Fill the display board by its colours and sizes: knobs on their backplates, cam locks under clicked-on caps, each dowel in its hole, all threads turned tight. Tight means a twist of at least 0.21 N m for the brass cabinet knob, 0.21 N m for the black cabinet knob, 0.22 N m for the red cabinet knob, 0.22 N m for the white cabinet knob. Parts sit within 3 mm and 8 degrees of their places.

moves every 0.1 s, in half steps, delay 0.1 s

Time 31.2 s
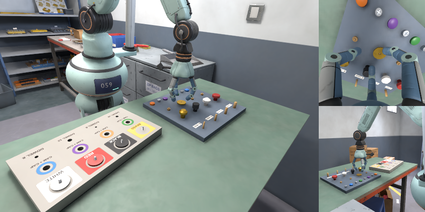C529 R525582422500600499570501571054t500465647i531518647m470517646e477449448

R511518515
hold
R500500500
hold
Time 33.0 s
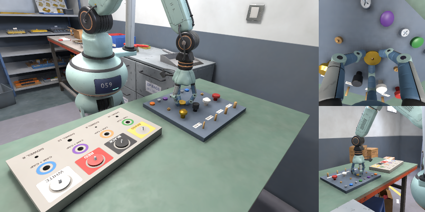C529 R527590426500600500570500571033t500476646i521513646m478512646e483455447

R502494500
R500488502
R500482500
R498474498
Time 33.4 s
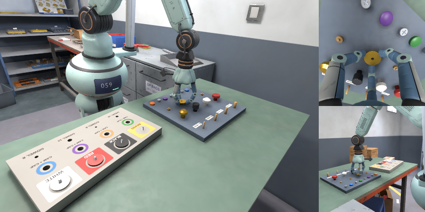C529 R527588426500600500570500571033t500476647i522513646m478512646e483454448

R493466489
R475464466
R459466441
R449476426
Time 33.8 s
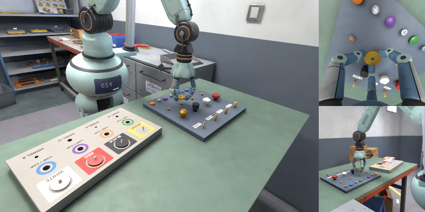C529 R524581420500600500570500571033t500477647i522513646m478512646e478450448

R447484420
R445490421
R445492419
R445496419
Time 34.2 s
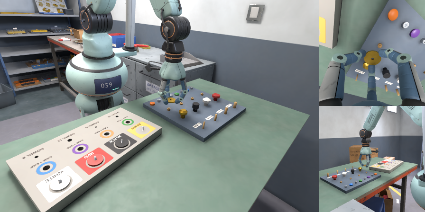C529 R512578403501600500570499571033t500477647i522513646m478512646e471448441

R445500419
R443502419
R445504421
R447512424
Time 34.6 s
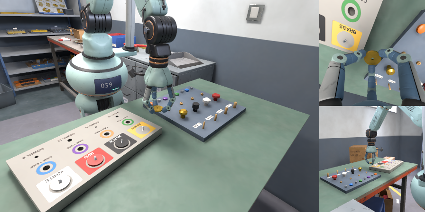C529 R501578387501600501570499571033t500477647i522513646m478512646e464450433

R452522430498500502500
R468526451
R481526472
R491516489
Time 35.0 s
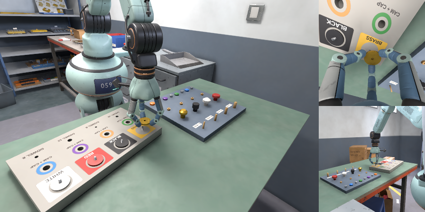C529 R491583372500600500570500571033t500477647i522513646m478512646e461456425

hold
hold
hold
R498502498
R496504498
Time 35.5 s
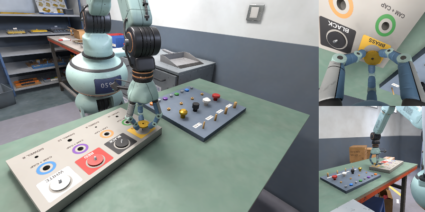C529 R490584371500600500570500571033t500477647i522513646m478512646e461457423

R498506498
R500506500
R500506500
R500508500
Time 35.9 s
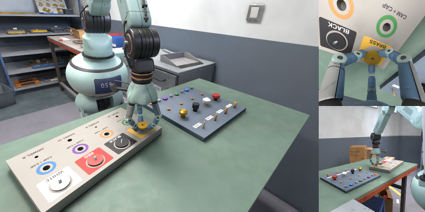C529 R490585371500600500570500571033t500477647i522513646m478512646e461458423

R500508500
R500506500
hold
hold
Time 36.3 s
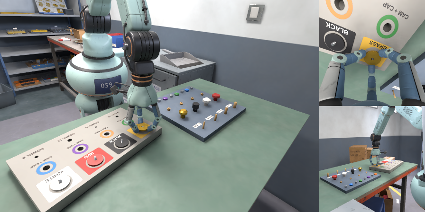C529 R489587371500600500570500571033t500477647i522513646m478512646e461459422

R500500500
hold
Rt500507498i492495497m508496498
R500502500t500502499i497498499m503499499
Rt500499500i501500500m499500500
Rt500497500i503501500m497501500
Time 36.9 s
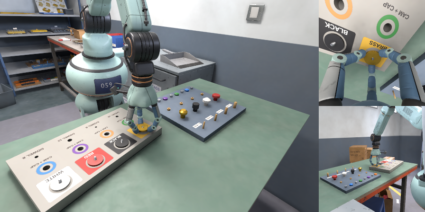C529 R489587371500600500570500571034t500476647i522513646m478513646e461459422

R502498502t500495500i504502500m496502500
R509484507t500491500i507504500m494504500
R517470515500496500500t500494500i505503500m496503500
R539462533500478500500i502502500
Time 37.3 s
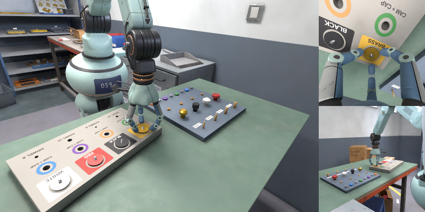C529 R491585372500600500570500572047t500468647i527516646m473515646e461458423

R559462551500456500500
R574466562500446500500
R578474565502446500500
R580484567502446500500
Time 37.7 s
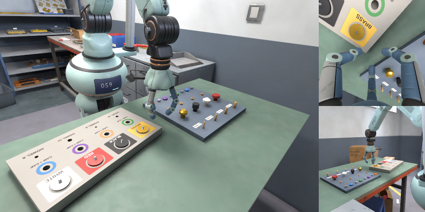C529 R504577383500600499543500590050t500467647i528517646m471516646e465453431

R580488569500446500500
R580492569500448500500
R582496569502448500500
R582500567502446500500
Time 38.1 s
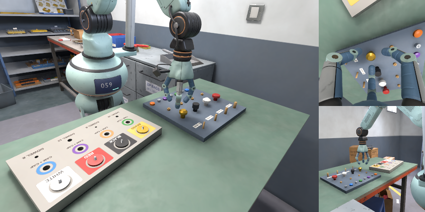C529 R522575398500600500504500600050t500467647i528517646m471516646e472452439

R582502567500446500500
R580502569500446498500
R580504569500446498500
R578508565500446500500
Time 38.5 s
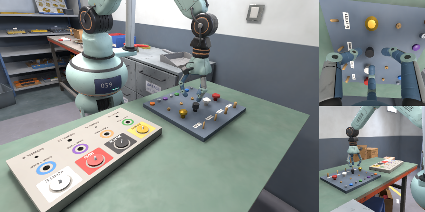C529 R540575413500600500463500593050t500467647i528517646m471516646e481454445

R574514562502448500500
R556516547502454500500
R535518529500464500500
R517512513500478498500
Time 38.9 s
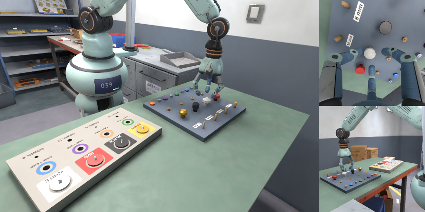C529 R553578425499600500432499573050t500467647i528517646m471516646e490460451

R504504504
hold
hold
R500514500t500506500i496497500m504498500
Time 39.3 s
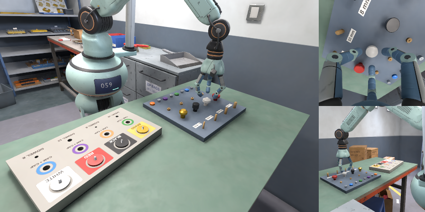C529 R555579426500600500427500569050t500467647i528517646m471516646e492461451

R500528500
R500532500t500506500i496497500m504498500
R500526500t500506500i496497500m504498500
R500518500t500506500i496498500m504498500
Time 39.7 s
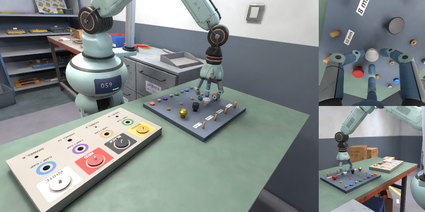C529 R555584426500600500427500569039t500474647i524514646m475514646e493464451

R500510500t500506500i496498500m504498500
Rt500506500i496498500m504498500
Rt500500499i500499500m501499500
Rt500514493i482489491m518489491
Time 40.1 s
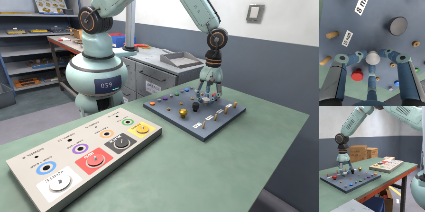C529 R555586426500600500428500569031t500480647i521513647m479513647e494465450

R500498498t500528483i466480475m534480476
R498482496t500537474i457476460m542476461
R491462491i458476462m542477462
R471450472500508500500t500534476i459476463
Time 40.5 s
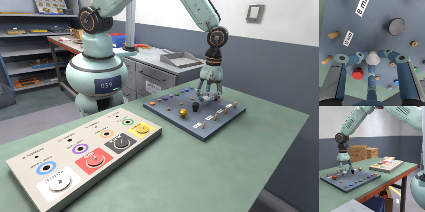C529 R554584426500600500428500569026t500482645i519512645m480511646e493465450

R450448452500516500500
R438456435500518500500t500533477
R429470428500520502500
R427484426500520502500
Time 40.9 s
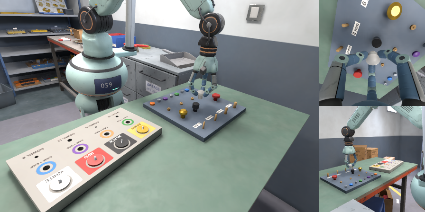C529 R543574414501600500436500577026t500482645i519512645m480511646e485456448

R427492426500518500500
R427498426500518500500
R427500424500520502500
R425500424500520502500
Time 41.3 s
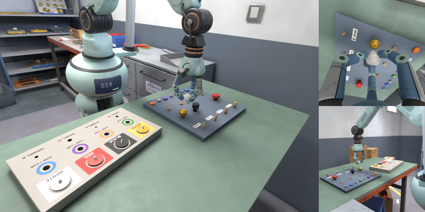C529 R527572398501600500448500585026t500482645i519512645m480511646e476453441

R427500426500518500500
R427500426500518500500
R427500426498518502500
R427500424498518502500
